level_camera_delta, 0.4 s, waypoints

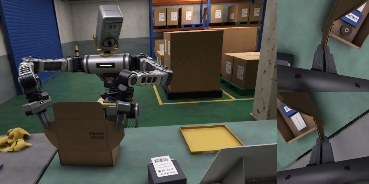R -421 385 792, 24 97 -8, -37 1 -93, 2. L -103 385 758, -25 97 -2, -13 -1 99, 2. Base. Camera 587, -2 30 95, 100 5 0

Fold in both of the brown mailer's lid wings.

R523502532494576500498 L485502537494422502498 B501500500
